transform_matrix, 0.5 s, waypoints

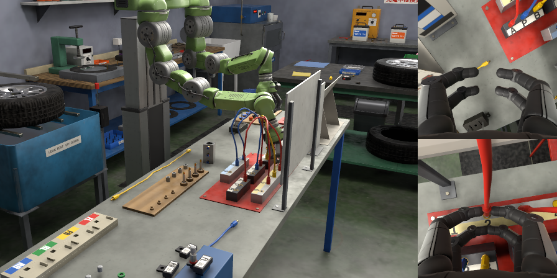R 697 -214 44, 41 -5 -91, -13 -99 0, 9, tips 19 -13 130, 18 12 131, -18 5 129, -18 -5 129. L 539 17 166, 17 -10 -98, -52 -85 0, 27, tips 18 22 130, 18 -22 130, -18 -22 130, -18 22 130. Base. Camera 1167 -1797 720, -43 84 -34, 89 46 1
right matrix: 0.901 -0.128 0.415 0.697 -0.117 -0.992 -0.053 -0.214 0.418 -0.001 -0.908 0.044; gripper: 0.009; thumb: 0.019 -0.013 0.130; index: 0.018 0.012 0.131; middle: -0.018 0.005 0.129; ring: -0.018 -0.005 0.129
left matrix: 0.838 -0.520 0.166 0.539 -0.510 -0.854 -0.099 0.017 0.193 -0.001 -0.981 0.166; gripper: 0.027; thumb: 0.018 0.022 0.130; index: 0.018 -0.022 0.130; middle: -0.018 -0.022 0.130; ring: -0.018 0.022 0.130
base: 0.000 0.000 0.000

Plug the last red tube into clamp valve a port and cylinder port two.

right matrix: 0.977 -0.123 0.172 0.680 -0.121 -0.992 -0.020 -0.212 0.174 -0.001 -0.985 0.041; gripper: 0.000; thumb: 0.018 0.007 0.117; index: 0.017 -0.018 0.106; middle: -0.018 -0.019 0.108; ring: -0.018 0.020 0.108
left matrix: 0.838 -0.520 0.166 0.540 -0.510 -0.854 -0.099 0.017 0.193 -0.001 -0.981 0.166; thumb: 0.018 0.022 0.131; middle: -0.018 -0.022 0.131
